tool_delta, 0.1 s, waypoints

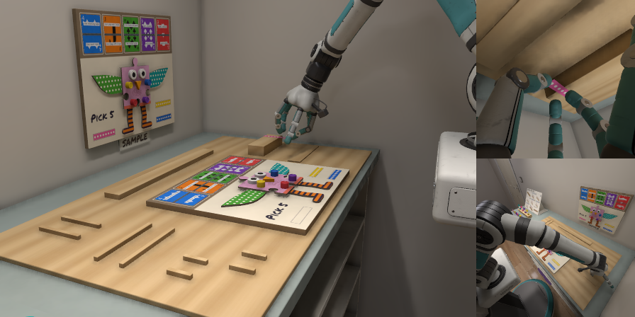R 151 277 1312, -39 91 18, -82 -42 38, 28, tips 0 -22 147, 113 -37 129, 13 17 147, -13 17 147, -113 -36 129. Base. Camera 336, 0 27 96, 100 0 0

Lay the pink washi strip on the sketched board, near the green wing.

R500506517501500500499t500500500i500500500m500500500r500500500l500500500 B500500500
